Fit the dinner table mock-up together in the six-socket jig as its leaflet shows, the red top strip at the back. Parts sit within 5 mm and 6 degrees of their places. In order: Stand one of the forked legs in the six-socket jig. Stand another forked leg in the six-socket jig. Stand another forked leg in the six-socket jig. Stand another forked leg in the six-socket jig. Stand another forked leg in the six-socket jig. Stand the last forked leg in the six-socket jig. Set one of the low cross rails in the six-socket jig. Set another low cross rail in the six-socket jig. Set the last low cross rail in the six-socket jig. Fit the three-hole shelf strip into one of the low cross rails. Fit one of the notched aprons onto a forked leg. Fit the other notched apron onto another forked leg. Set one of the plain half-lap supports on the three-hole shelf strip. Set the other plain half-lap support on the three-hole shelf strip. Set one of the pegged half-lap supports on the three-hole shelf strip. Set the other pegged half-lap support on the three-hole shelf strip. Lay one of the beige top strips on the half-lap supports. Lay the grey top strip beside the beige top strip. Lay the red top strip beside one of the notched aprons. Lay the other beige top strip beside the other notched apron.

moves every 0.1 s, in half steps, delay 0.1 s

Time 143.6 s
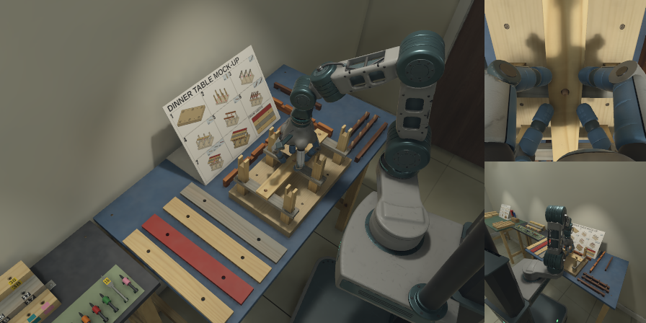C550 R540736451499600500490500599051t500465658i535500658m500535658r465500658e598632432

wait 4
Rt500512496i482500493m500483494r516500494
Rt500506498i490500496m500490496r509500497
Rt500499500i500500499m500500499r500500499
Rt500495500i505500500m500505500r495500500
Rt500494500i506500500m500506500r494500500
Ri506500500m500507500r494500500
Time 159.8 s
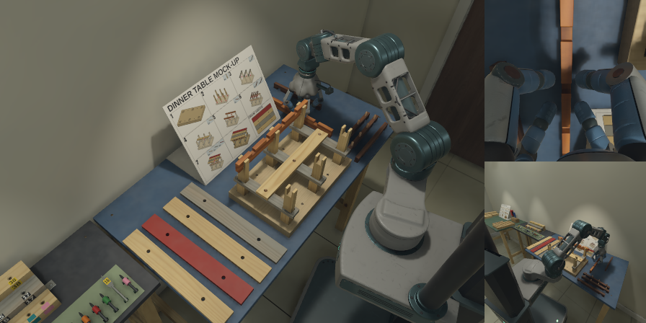C550 R555751524501600500400501492040t500470657i530500657m500530657r471500657e590655470

R498536500t500501500i498500499m500497499r502500499
R498526500t500503499i495500498m500495498r505500498
R500514500t500498502i504500502m500504502r496500502
Rt500498501
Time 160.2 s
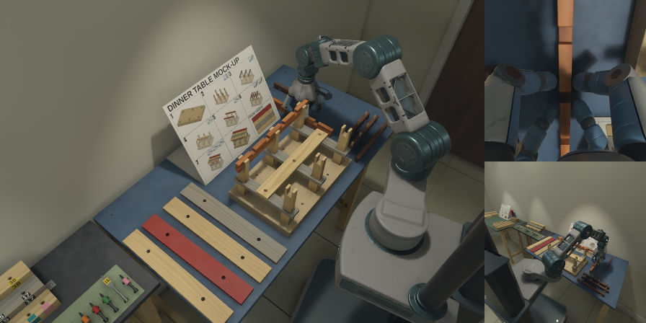C550 R554757524500600501400500492033t500473656i525500656m500525656r475500655e589657471

hold
hold
Rt500506500i495500500m500494500r505500500
Rt500512500i488500500m500488500r511500500
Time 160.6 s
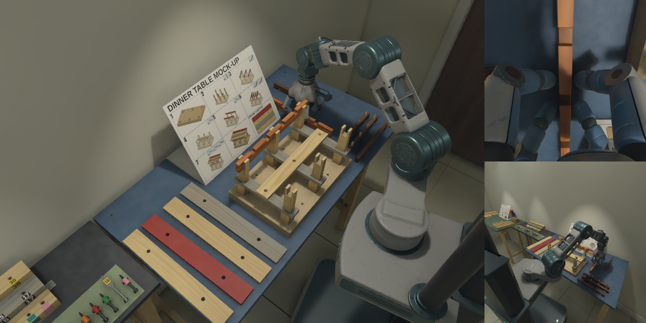C550 R554758524500600501400500492036t500472657i528500658m500528658r472500657e589657471

Rt500512500i488500500m500488500r512500500
Rt500501499i497500499m500497499r502500499
Rt500505496i491500494m500490494r508500495
Rt500511493i482500489m500481489r517500490
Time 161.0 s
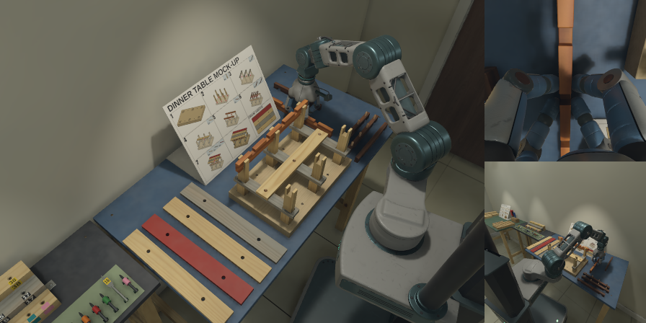C550 R554758524500600501400500492023t500479657i521500657m500521658r479500657e589657471

Rt500514492i478500487m500477487r521500488
Rt500513493i481500489m500479488
hold
R500494500t500512494
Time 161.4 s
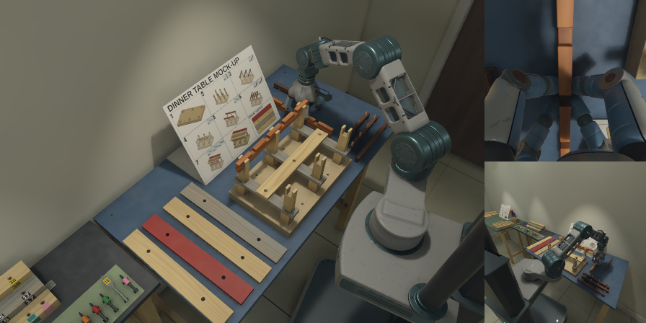C550 R554758524500600501400500492019t500481656i519500656m500519656r480500656e589657471

R500486500
R502462498e511488489
R508436496500498500500e519478481
R518408495500492500500
